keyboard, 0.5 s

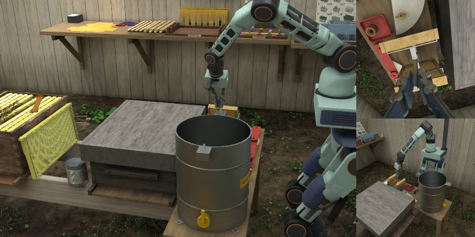R 178 706 1782, 12 93 35, -95 1 30, 11. Base. Camera 1000, -1 40 92, 100 2 0

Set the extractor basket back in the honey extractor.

> d20 r16 w63 k12 j4 x11
